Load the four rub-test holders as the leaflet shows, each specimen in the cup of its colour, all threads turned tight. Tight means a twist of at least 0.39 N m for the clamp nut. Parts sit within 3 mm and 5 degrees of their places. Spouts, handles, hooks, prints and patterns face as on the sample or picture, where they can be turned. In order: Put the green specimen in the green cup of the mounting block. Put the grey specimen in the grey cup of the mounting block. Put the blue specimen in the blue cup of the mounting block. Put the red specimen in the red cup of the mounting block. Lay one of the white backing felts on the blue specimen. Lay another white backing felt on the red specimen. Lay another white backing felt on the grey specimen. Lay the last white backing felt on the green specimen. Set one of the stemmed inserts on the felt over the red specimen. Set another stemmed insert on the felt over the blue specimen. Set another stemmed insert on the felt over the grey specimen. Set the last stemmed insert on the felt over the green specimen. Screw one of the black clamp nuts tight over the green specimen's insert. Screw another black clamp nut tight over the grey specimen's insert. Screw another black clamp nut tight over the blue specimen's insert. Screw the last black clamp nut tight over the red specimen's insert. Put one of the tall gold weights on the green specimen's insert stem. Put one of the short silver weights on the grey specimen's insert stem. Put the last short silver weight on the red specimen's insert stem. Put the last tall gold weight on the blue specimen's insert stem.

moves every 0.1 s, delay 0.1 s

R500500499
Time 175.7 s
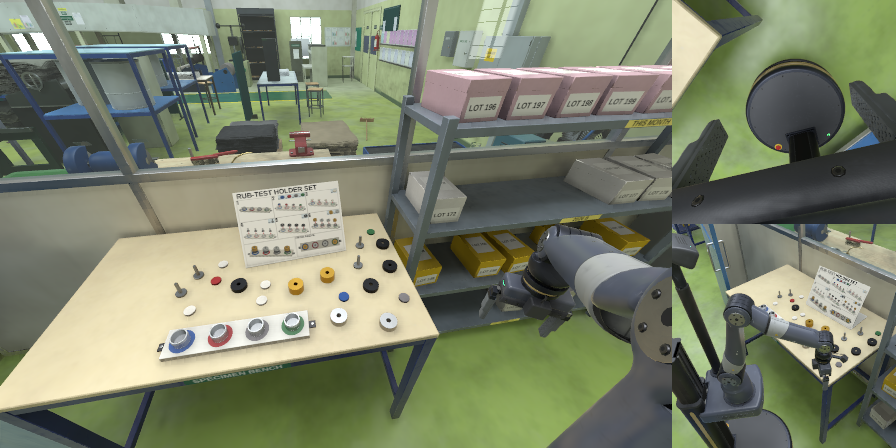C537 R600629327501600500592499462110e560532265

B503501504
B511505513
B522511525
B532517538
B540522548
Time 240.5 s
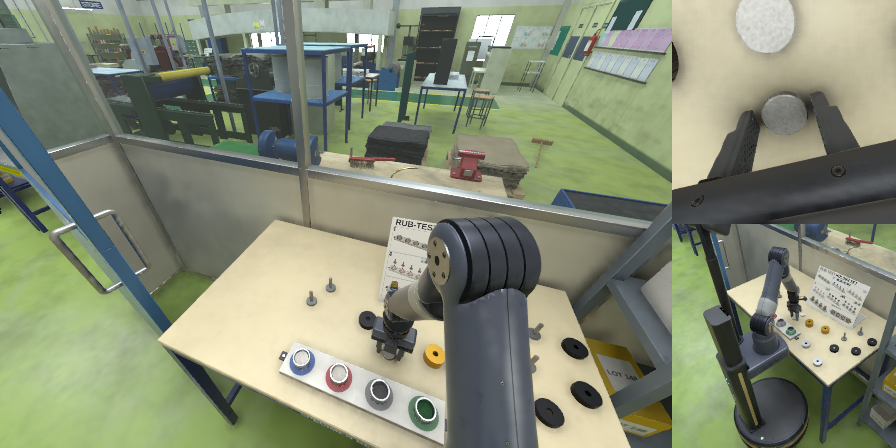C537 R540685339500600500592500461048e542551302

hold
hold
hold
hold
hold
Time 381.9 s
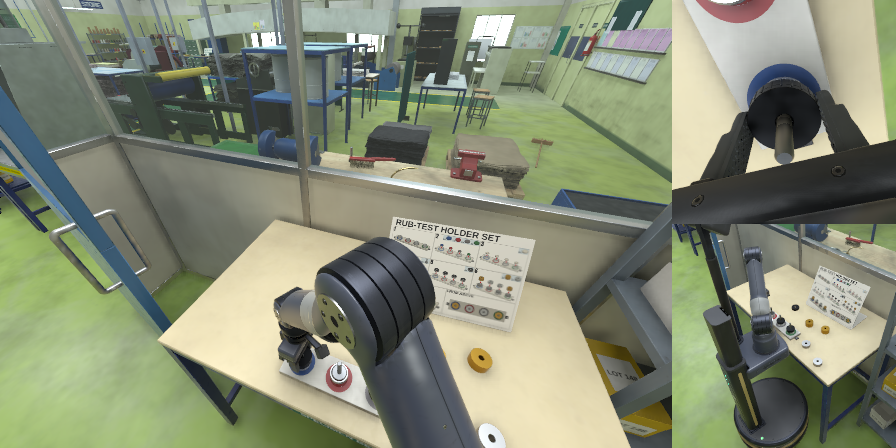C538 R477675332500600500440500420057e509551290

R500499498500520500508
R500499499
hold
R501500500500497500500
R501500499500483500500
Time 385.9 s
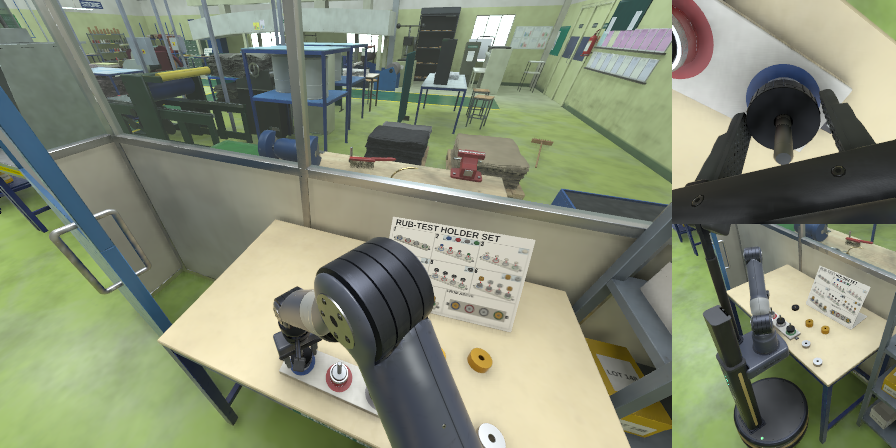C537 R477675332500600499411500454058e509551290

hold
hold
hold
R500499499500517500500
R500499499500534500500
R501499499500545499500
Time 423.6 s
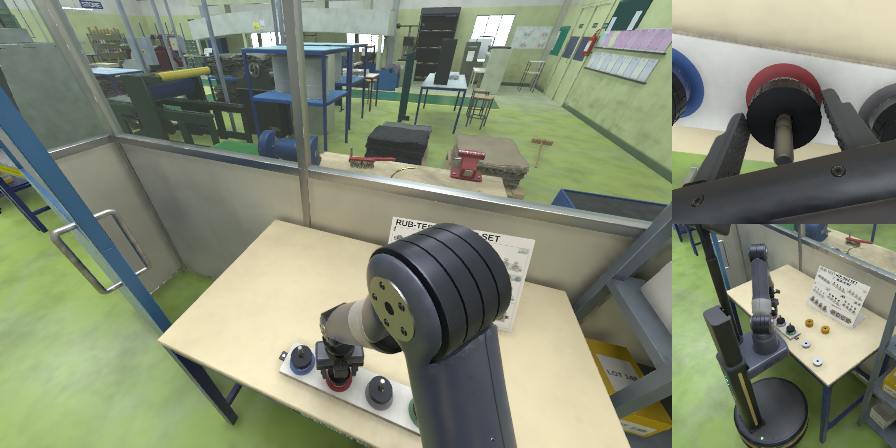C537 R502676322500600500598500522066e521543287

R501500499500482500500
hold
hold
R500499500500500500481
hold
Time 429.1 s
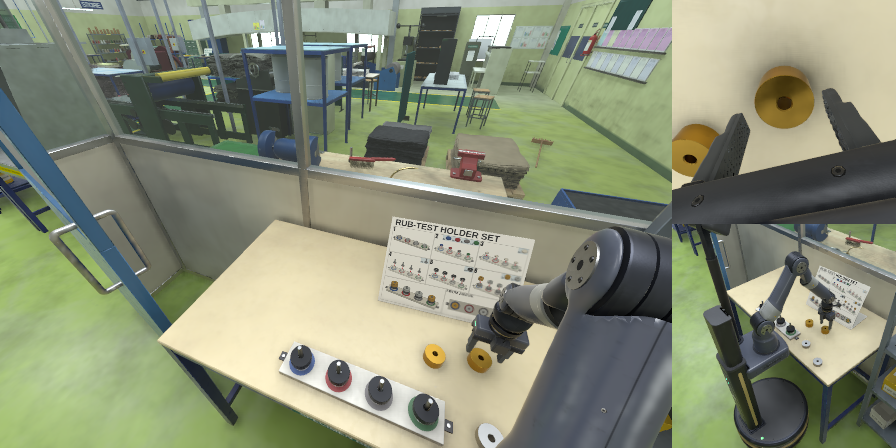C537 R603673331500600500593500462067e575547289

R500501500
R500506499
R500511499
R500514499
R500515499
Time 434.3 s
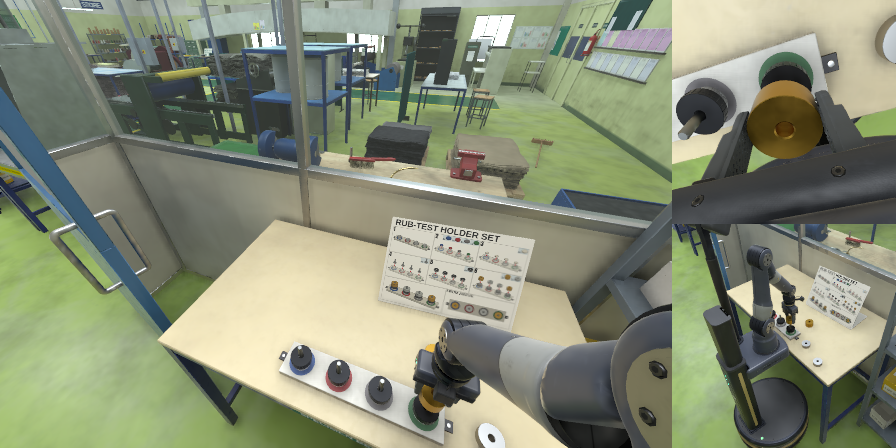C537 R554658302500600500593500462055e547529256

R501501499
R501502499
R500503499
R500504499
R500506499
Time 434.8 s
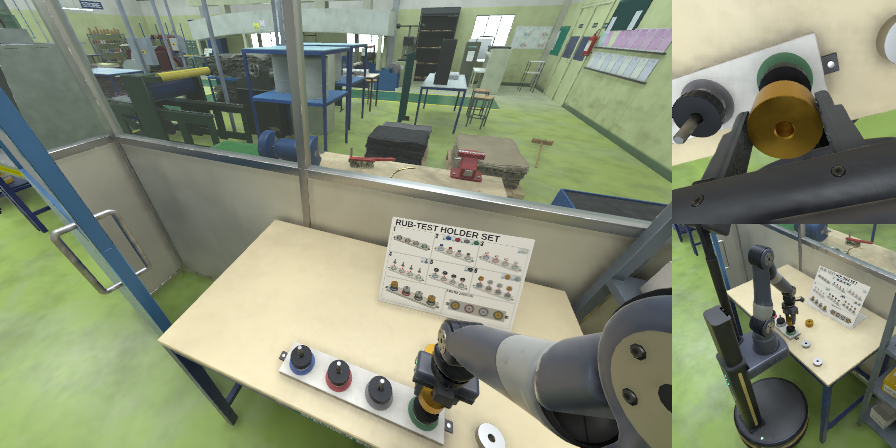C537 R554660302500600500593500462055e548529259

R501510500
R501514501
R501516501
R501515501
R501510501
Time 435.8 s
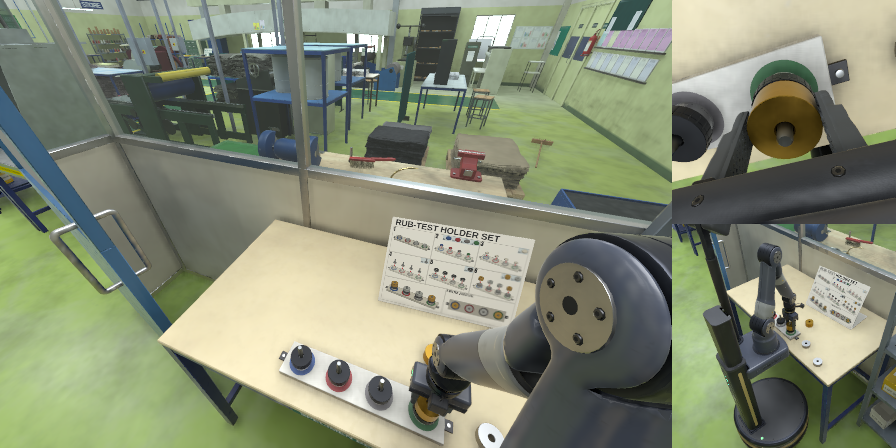C537 R554671302500600500593500462055e550533273

hold
R501498500
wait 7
R501500500500500500513
hold
hold
R500499499
R500497499
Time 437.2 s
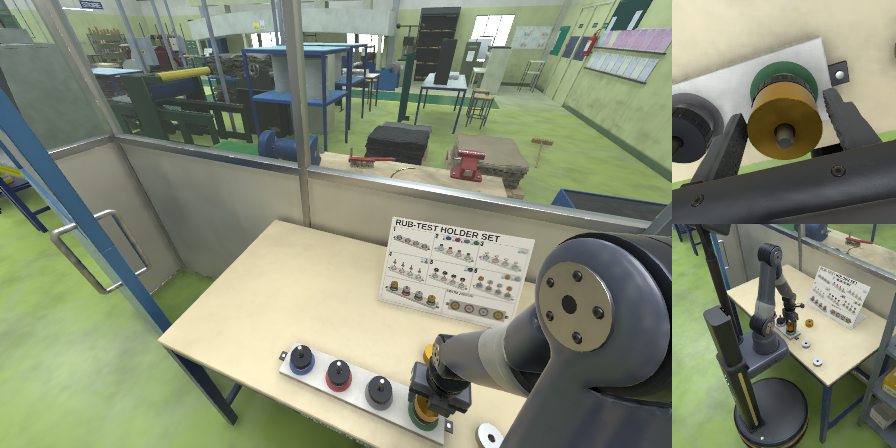C537 R554671302500600500593500462068e550533273

R500489500
R501478500
R503466499
R509460497
R524469491
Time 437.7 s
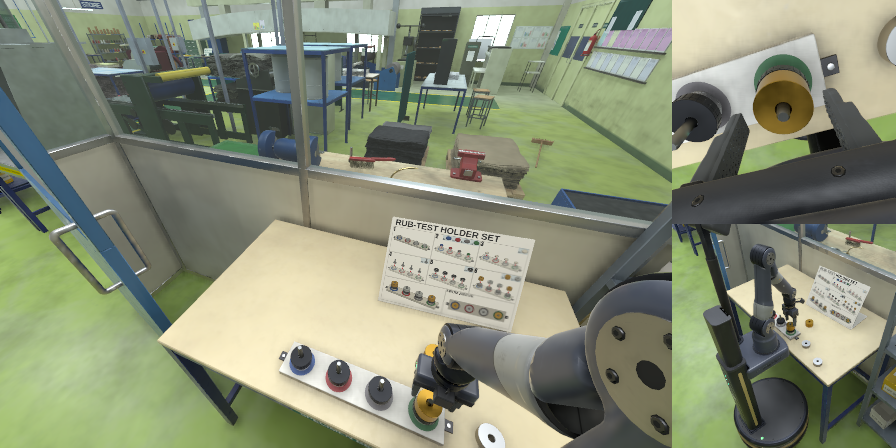C537 R555657302500600500593500462068e548529255

R539485485
R546506483
R546524482
R545534483
R541535484
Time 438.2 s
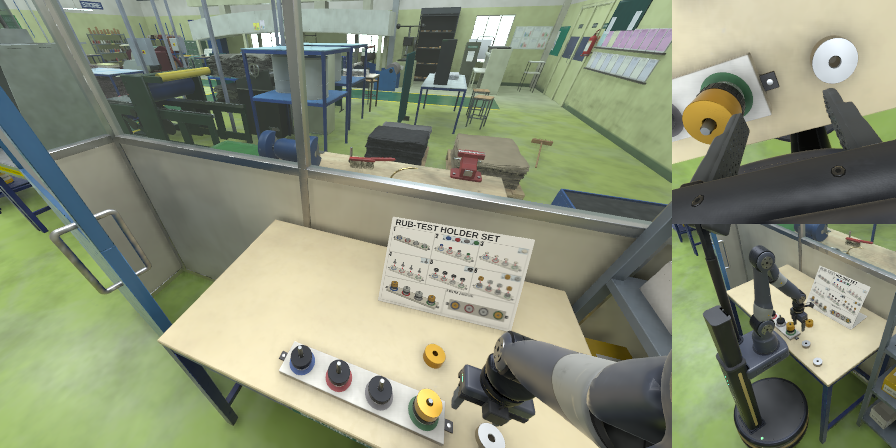C537 R578662293499600500593500462068e556530258

R533534487
R522529490
R511523494
R503516497
R500508499
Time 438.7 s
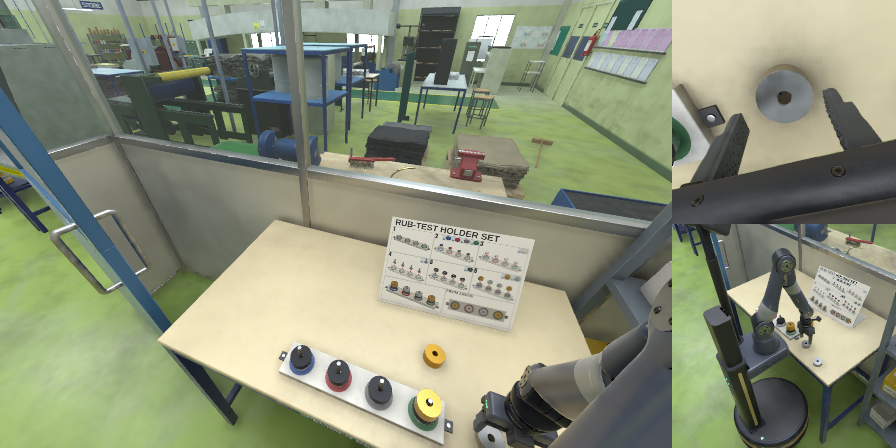C537 R588676288500600499593500462068e572537271

hold
hold
R500501500
R501506501501501500500
R502511502
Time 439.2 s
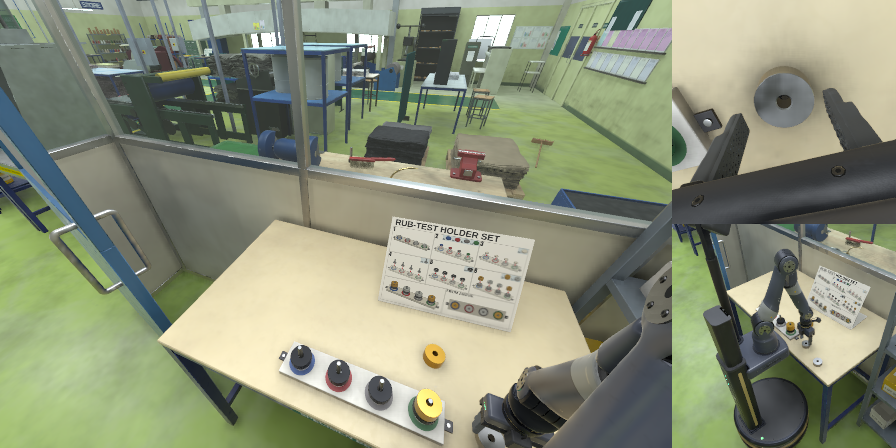C537 R588677288500600500592500462068e573538272

R501513501500500500500
R500511500
R500510500
R500510499
R500508499
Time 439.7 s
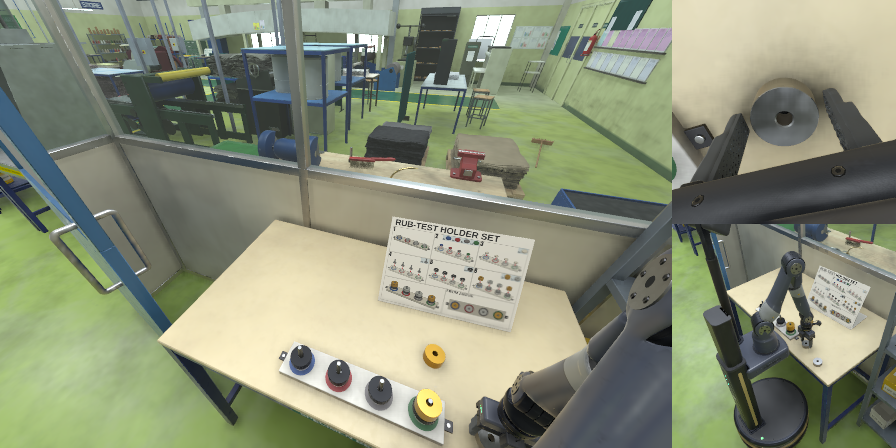C537 R589684289500600500592500462068e579542278

R500504500
R500502500
hold
hold
R500499499500500500478
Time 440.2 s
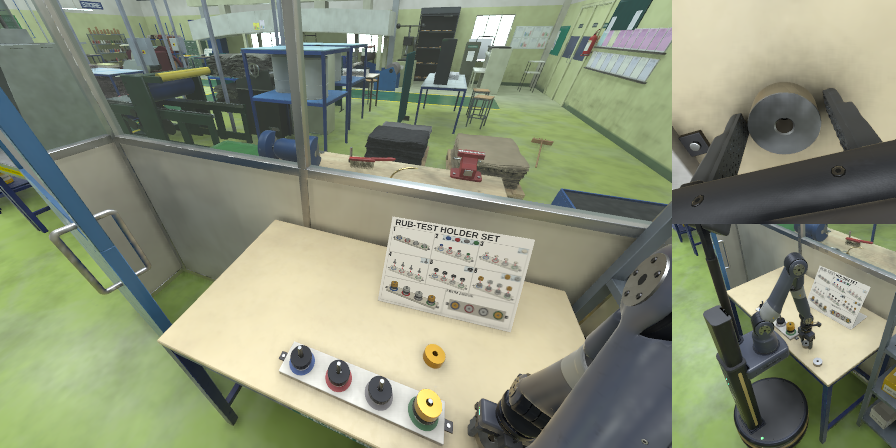C537 R589685289500600500592500462068e580543280

hold
hold
R500500500
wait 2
R500488500
R499475500
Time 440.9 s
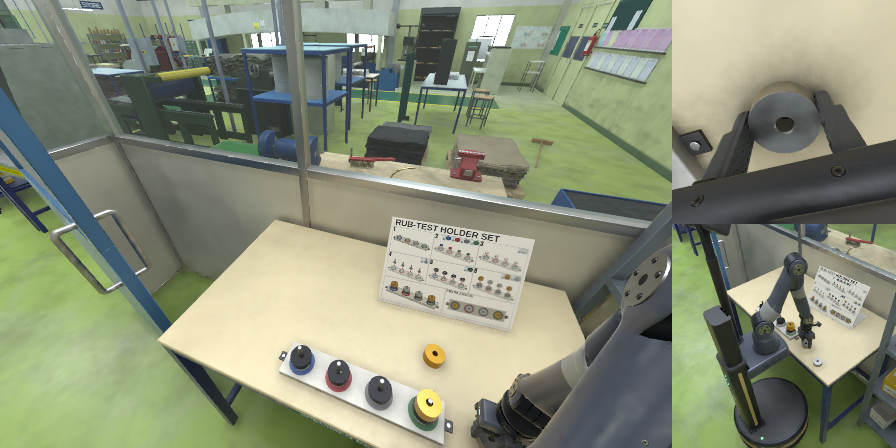C537 R589685289500600500592500462055e578542278

R496461501
R491453503
R478452508
R463457514
R450470519
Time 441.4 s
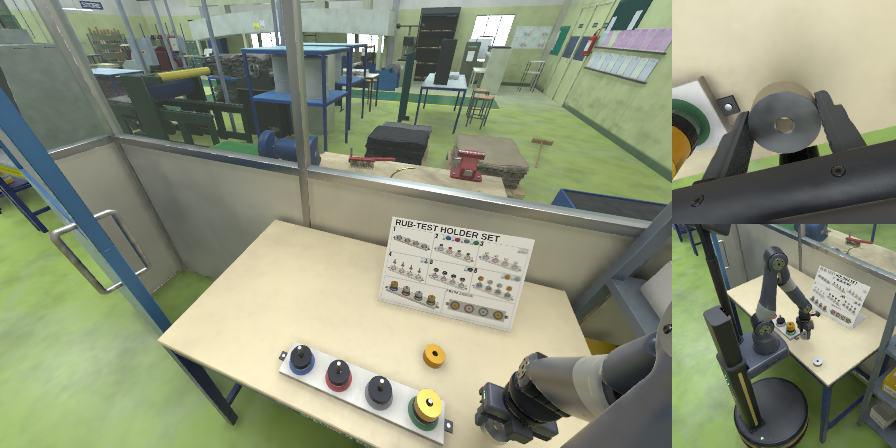C537 R579660293501600500592499462055e555529257

R445485521
R441492522
R440496522
R440498522
R442498522
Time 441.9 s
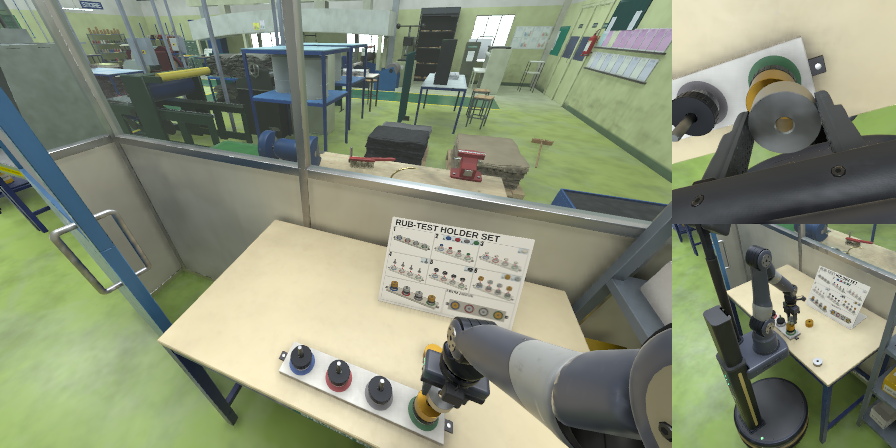C537 R547656305501600500592499462055e546529256

R449499519
R460502515
R473505510
R485506506
R494504503
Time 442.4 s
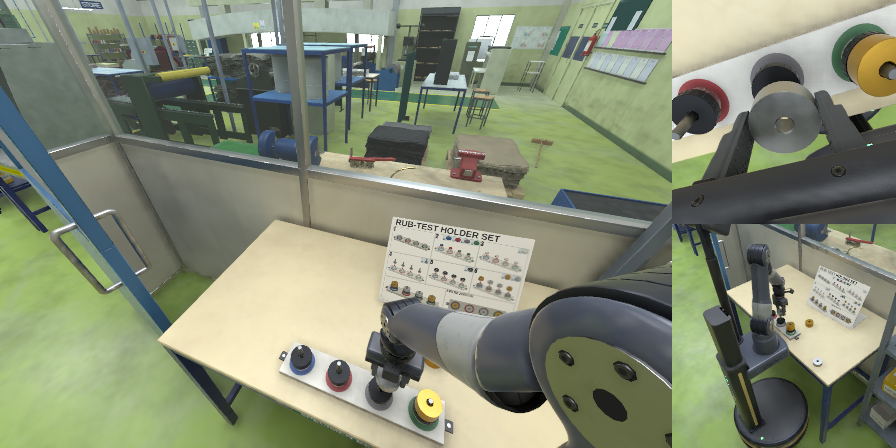C537 R529657312500600500592500462055e540531264

hold
hold
hold
R501500499
R502502499
R502503499
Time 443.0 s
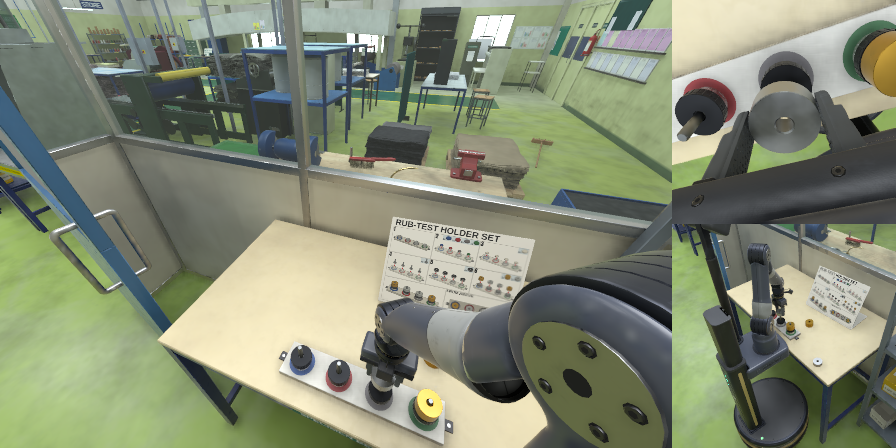C537 R528658313500600500592500462055e540531266

R501503499
R500504499
R500506499
R501511500
R501516500
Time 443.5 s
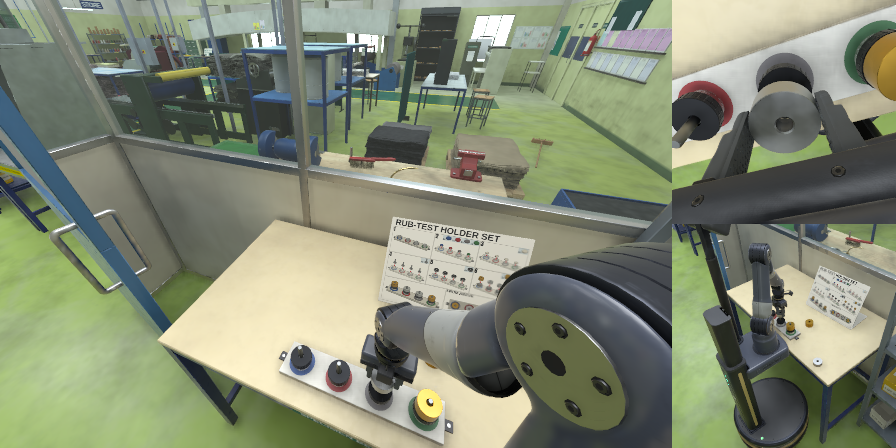C537 R528662313500600500592500462055e539532270

R501518500
R501516500
R501511500
R501505500
R501502500
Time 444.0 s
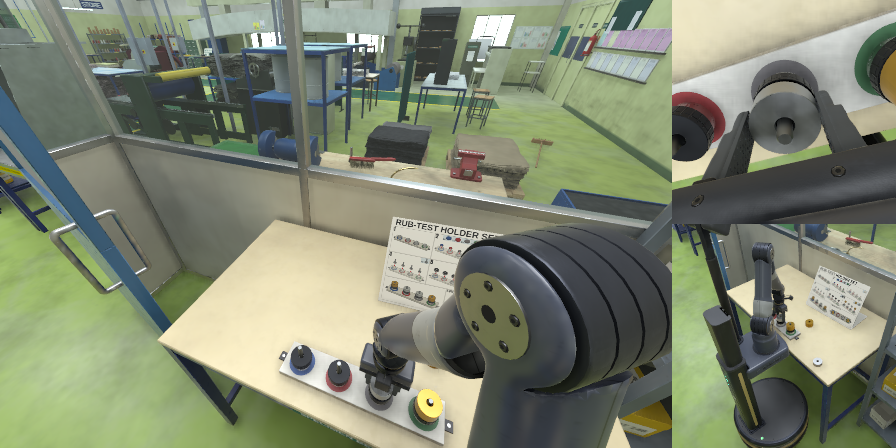C537 R528671313500600500592500462055e537536278

R501501500
hold
hold
R501500500500500500514
hold
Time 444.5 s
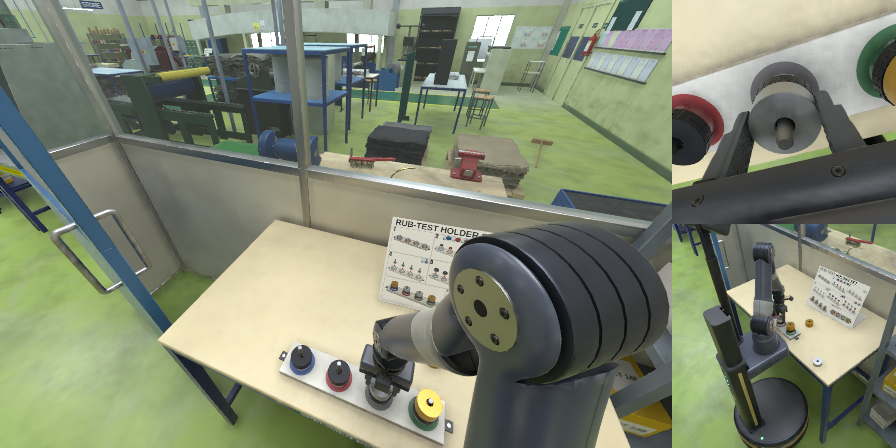C537 R528671313500600500592500462055e536536279

hold
hold
R501494499
R501483499
R505472497
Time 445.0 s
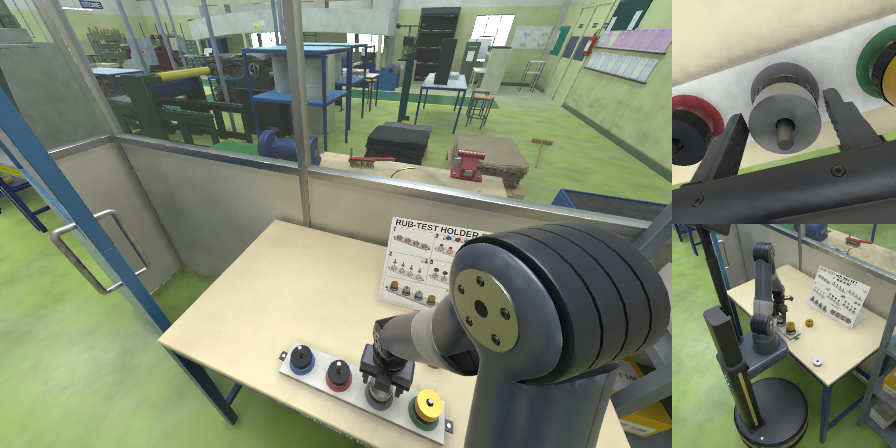C537 R528668313500600500592500462068e537534275

R512464493
R526466486
R541479479
R551492474
R554503472
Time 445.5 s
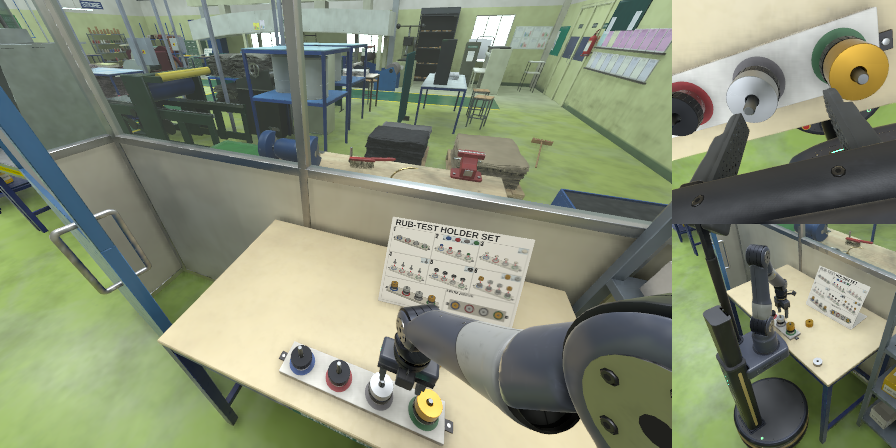C537 R542655306500600500592501462068e545528254

R554509472
R555510472
R555510472
R553511473
R555511472
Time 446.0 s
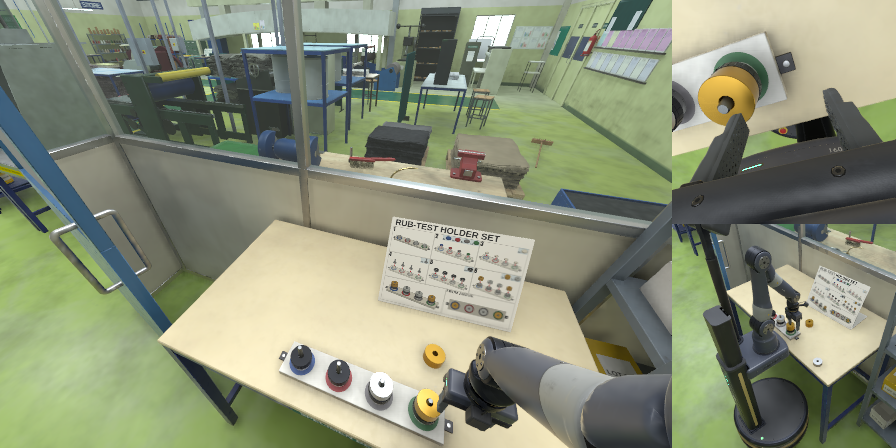C537 R571659290499600500592501462068e552529252

R556511472
R555511472
R554511472
R554512472
R554514472
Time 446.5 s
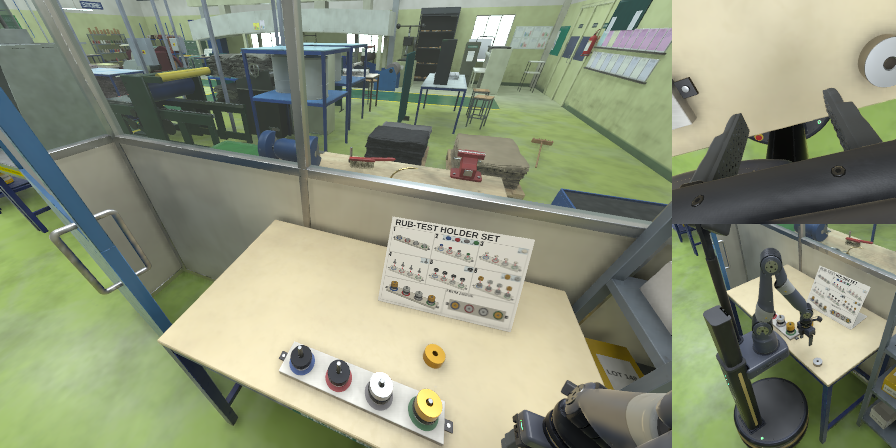C537 R600665274499600500592501462068e569532255

R548516476
R539519480
R525520487
R512518494
R503512498500500500500
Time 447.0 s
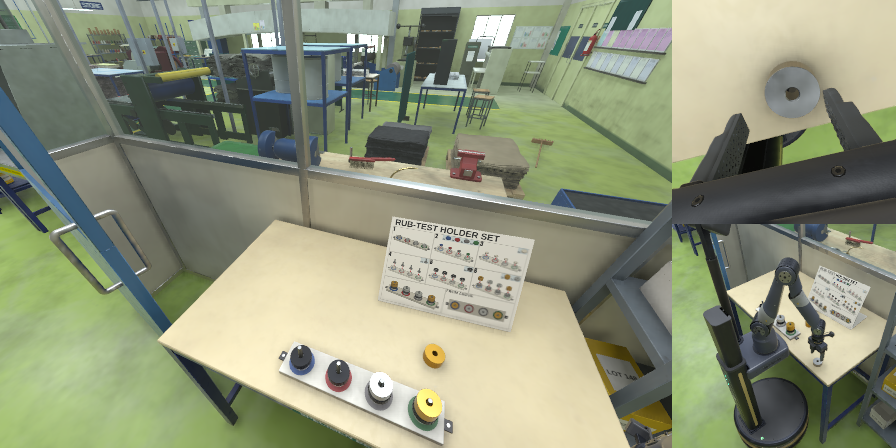C537 R619674264500600500592500462068e587539255

hold
R500501500
hold
hold
hold
R501506500
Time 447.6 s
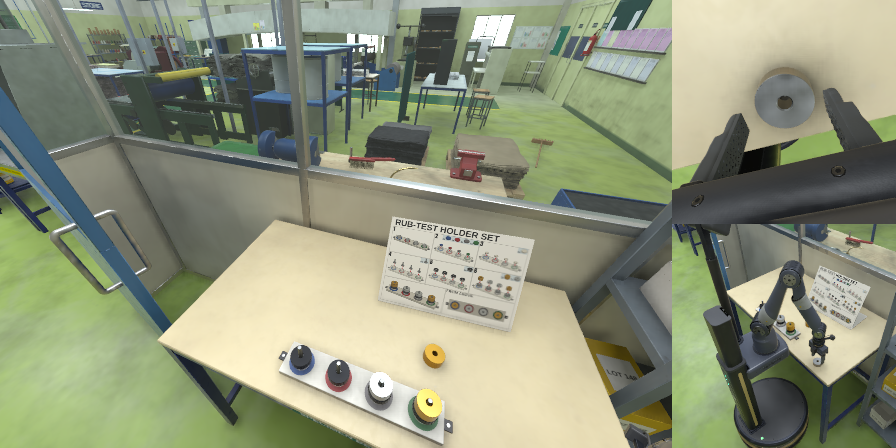C537 R620677263500600500592500462068e589540255

R501512501
R501513501
R500511500
R499511500
R499510500
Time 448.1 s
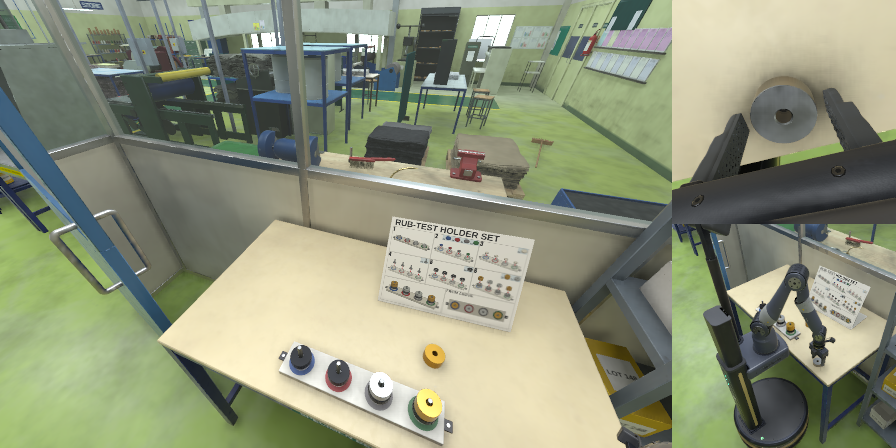C537 R620683264500600500592500462068e595544257

R500507500
R500504499
hold
hold
R500500500500500500478
